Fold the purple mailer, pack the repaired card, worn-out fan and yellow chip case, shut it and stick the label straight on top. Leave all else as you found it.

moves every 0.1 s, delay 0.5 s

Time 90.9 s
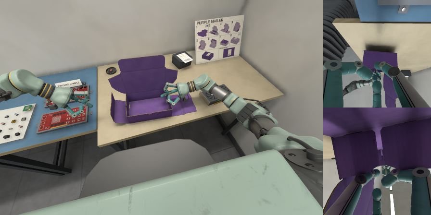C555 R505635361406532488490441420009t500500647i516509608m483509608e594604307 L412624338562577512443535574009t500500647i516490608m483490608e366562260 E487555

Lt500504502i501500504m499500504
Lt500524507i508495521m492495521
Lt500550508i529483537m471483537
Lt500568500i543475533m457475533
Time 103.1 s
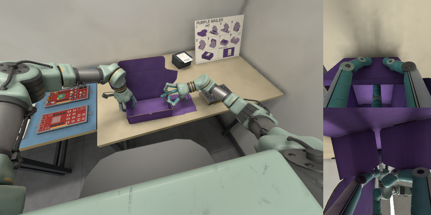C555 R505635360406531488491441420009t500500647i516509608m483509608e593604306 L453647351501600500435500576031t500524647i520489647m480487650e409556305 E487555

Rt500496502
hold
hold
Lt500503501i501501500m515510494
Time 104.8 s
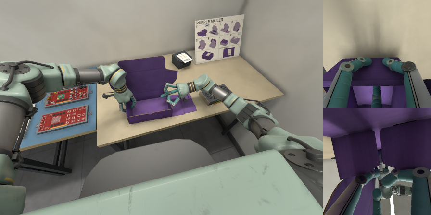C555 R505635360406531488491441420010t500500647i516510608m483509608e593604306 L453647351500600500435500576029t500524647i520488647m483489650e409556305 E487555

R457479452557479491500t500502499 Li498502500
R452486454560476490500i499501499 Li497502500
R446492462559473490500t500501499 Lt500496499i496500500
R440496470557471489500 Lt500494498i495498499
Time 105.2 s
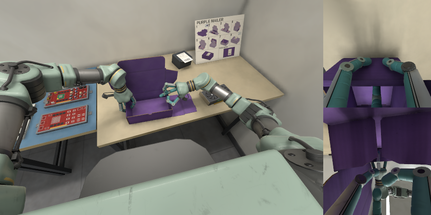C555 R503630357407534489492451413011t500498648i518508609m483509608e596603305 L452647350500600500435500576028t500523647i520488647m483488649e409556304 E487555

R436500477556468487500 Lt500492498i494496499m514509493
R435503480554467485500
R438512482548469485500
R445521485540473487500
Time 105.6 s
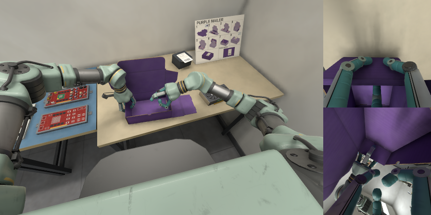C555 R489624343414550494513511402010t500500647i517510608m483509608e599599306 L452647350500600500435500576028t500525647i521491647m484490649e409556304 E487555

R463519490526482492500
R481511494
hold
hold
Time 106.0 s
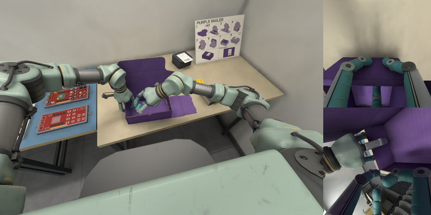C555 R468625335423564501550560438010t500500646i517510608m483509608e584595317 L452648350500600500435500576027t500523647i520489647m484489649e410556304 E487555

hold
Lt500501500i499499499
R500502498
R500506496500501499500
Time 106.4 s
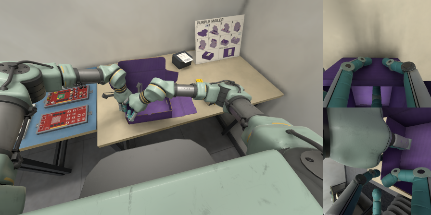C555 R457631333429570506566569468010t500500646i517510608m483509608e569592324 L453647350500600500435500576027t500523647i520489647m484489649e410556304 E487555

R501510495500502499500 Lt500498499i497497499
R502512496 L500501499t500496498i495496499
R504512498 L500502499t500494498i494494499
R505513499
R506513500 L501503498
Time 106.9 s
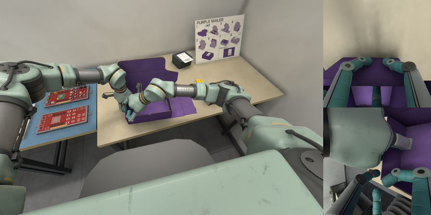C555 R457631333429570506565569469010t500500646i517510608m483509608e568592324 L453648350500600500435500576028t500524647i521490647m484490649e410556304 E487555

hold
hold
Lt500500501i500499502
Lm513509493
